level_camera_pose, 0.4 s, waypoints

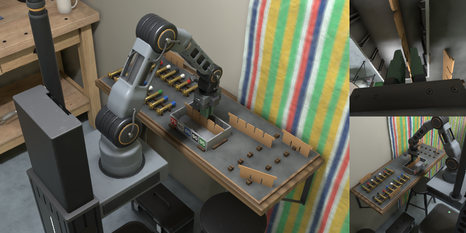R 131 1121 1348, -1 100 0, 75 0 66, 13. Base. Camera 1216, 1 65 76, 100 -1 0
R533780587499600500575500566013 B500500500

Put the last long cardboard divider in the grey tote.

R554776582499600500575500566023 B500500501
